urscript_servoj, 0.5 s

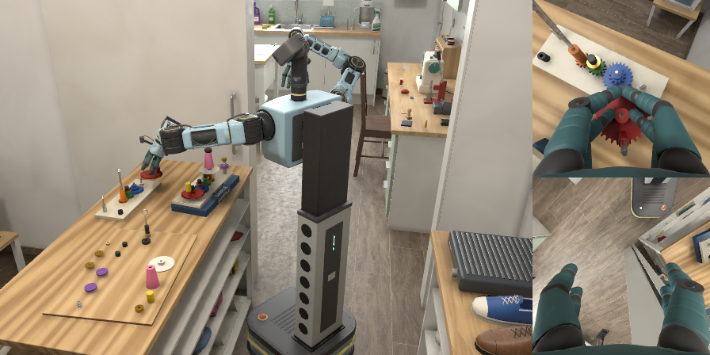R joints 138 67 -104 102 -64 116 129, 392 -330 396, 0 0 -100, 0 100 0, 112, tips 19 -66 131, 19 66 131, -19 66 131, -19 -66 131. L joints 81 58 -91 92 -127 85 8, 559 409 116, 26 46 -85, 87 -50 -1, 0, tips 19 7 130, 19 -6 131, -19 -15 131, -19 18 131. Torso joints 753. Base. Camera -1185 1294 979, 67 -61 -43, -67 -74 -1
servoj([2.4147, 1.1709, -1.8163, 1.7826, -1.1239, 2.0191, 2.2446]) # right
rq_move(0) # right
set_thumb([0.019, -0.066, 0.131]) # right
set_index([0.019, 0.066, 0.131]) # right
set_middle([-0.019, 0.066, 0.131]) # right
set_ring([-0.019, -0.066, 0.131]) # right
servoj([1.4066, 1.0157, -1.5855, 1.6102, -2.2206, 1.4897, 0.1458]) # left
rq_move(255) # left
set_thumb([0.019, 0.007, 0.130]) # left
set_index([0.019, -0.006, 0.131]) # left
set_middle([-0.019, -0.015, 0.131]) # left
set_ring([-0.019, 0.018, 0.131]) # left
set_torso([0.753])
set_base([0.000, 0.000, 0.0000])

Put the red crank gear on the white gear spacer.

servoj([1.4019, 1.0068, -1.5871, 1.5949, -2.2269, 1.4676, 0.1341]) # left
set_thumb([0.019, 0.005, 0.130]) # left
set_index([0.019, -0.003, 0.129]) # left
set_middle([-0.019, -0.010, 0.129]) # left
set_ring([-0.019, 0.012, 0.129]) # left
set_base([0.000, 0.000, 0.0003])
